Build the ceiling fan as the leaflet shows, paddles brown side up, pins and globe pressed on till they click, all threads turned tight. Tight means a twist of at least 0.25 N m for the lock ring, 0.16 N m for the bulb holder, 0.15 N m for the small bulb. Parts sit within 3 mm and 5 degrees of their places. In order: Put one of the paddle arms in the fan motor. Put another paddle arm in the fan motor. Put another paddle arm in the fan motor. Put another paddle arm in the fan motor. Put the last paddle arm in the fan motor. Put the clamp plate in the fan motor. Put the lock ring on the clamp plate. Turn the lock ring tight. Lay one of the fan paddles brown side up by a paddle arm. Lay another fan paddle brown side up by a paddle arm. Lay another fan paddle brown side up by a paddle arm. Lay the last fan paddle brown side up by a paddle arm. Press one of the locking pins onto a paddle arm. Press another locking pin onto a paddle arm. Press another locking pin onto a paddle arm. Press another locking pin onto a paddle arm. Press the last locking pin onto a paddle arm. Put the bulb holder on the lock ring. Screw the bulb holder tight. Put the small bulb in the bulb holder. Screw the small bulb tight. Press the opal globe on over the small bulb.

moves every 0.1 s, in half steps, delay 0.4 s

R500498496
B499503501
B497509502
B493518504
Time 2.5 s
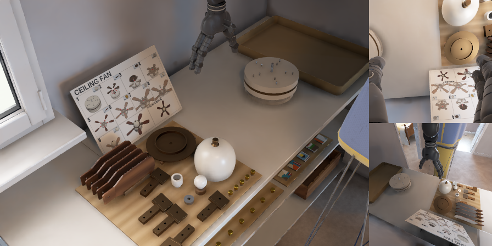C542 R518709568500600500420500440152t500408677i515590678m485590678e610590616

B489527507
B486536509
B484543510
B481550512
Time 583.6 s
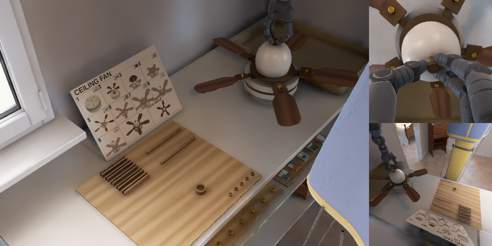C542 R586736639498600503430496571008t500485676i515514677m485515678e676607589

hold
hold
R502522498
R502514498
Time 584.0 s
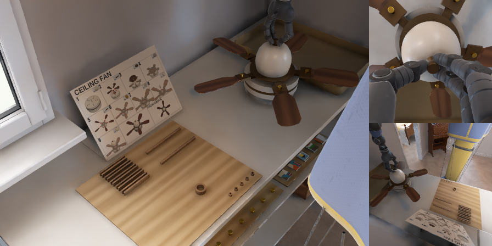C542 R586736639498600503430496571007t500485676i515514677m485515677e676608590

R502508496
R500502496
R500494496
R500488496e496494500
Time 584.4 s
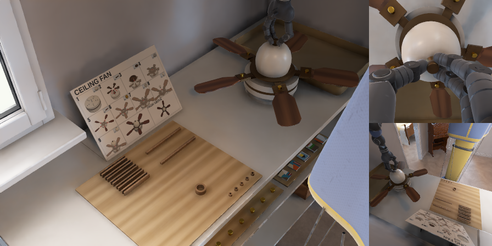C542 R586736639498600503430497571007t500485675i515514677m485515677e675608590

hold
hold
hold
Rt500510496i500493497m500492497
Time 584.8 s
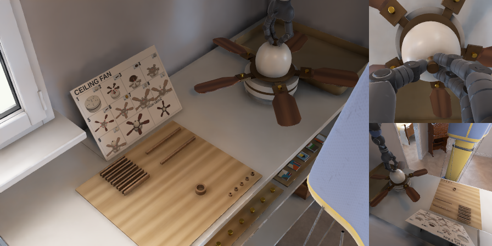C542 R586736639498600502430497571008t500484676i515514677m485515677e676608590

Rt500499500i500499500m500499500
Rt500498500i500501500m500501500
Rt500497500i500502500m500502500
Rt500497499i500504499m500503499
Rt500492499i500508499m500508499
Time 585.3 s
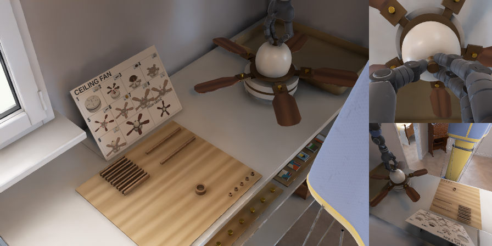C542 R586736639498600503430497571009t500484676i515515677m485516678e676606589

Rt500492500i500509500m500509499
Ri500506501m500506501
Ri500503501
R500498496
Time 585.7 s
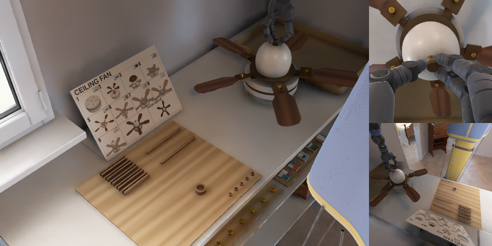C542 R586735639498600503430497571014t500481676i515517678m485518678e676606589

R500488496
R500472496
R500454496
R500444496
R501440486t500491500i500509500m500508499e504472496
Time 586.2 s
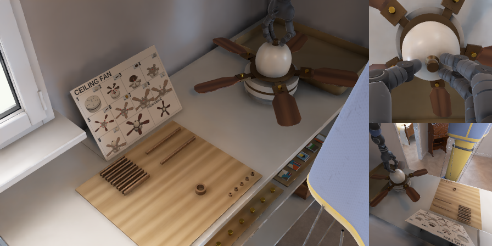C542 R586735639498600503430497571030t500473676i515525678m485526678e677606589

R504442472t500483500i500517500m500516499
R505446447t500476500i500524500m500524500
R511450419
R512454407t500490500m500511500e537482489
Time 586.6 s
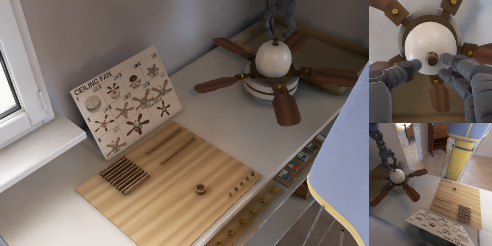C542 R586729639498600503430496571030t500473676i515525678m485526679e679603589

R512460411e531482489
R508468429
R504478449
R501486470
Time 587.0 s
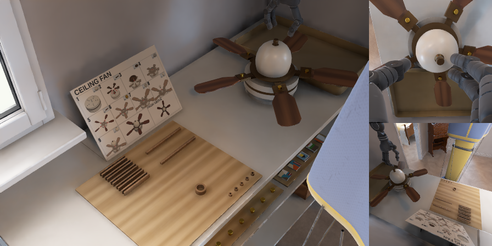C542 R587716628497600503430496571073t500451677i515547678m485547678e686596587

R501494486
hold
hold
R500496496
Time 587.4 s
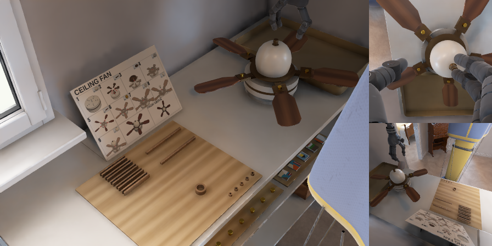C542 R590709613497600504430496571080t500448677i515550678m485550678e692593584

hold
hold
hold
hold
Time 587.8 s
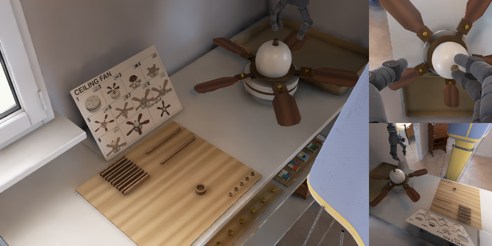C542 R590709612498600503430496571080t500448677i515550678m485550678e692593584

hold
hold
hold
hold
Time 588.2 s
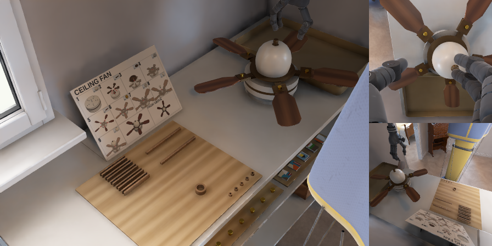C542 R590708612498600503430497571080t500448677i515550678m485550678e693593584

hold
hold
hold
hold
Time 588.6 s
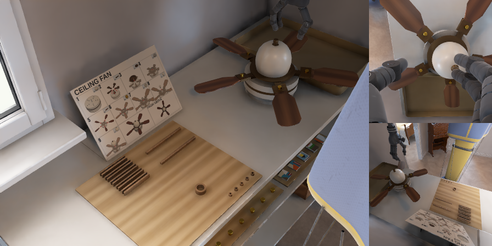C542 R590708612498600503430497571080t500448677i515550678m485550678e692593584

done
